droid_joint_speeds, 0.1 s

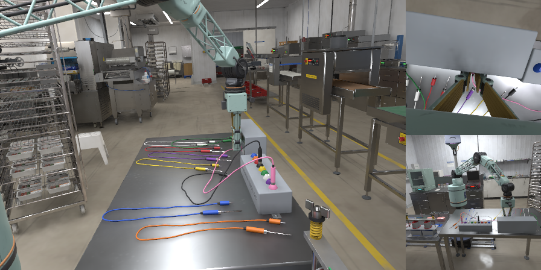R joints 48 70 62 0 48 42, 703 -744 67, 0 0 -100, -100 -1 0, 12. Torso joints 341. Base. Camera -519 -578 473, 96 -1 -27, -3 -100 -6

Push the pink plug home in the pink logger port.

[0.00, -0.01, 0.02, 0.00, -0.02, 0.00, 0.87, 0.000, 0.000, 0.000, 0.00]
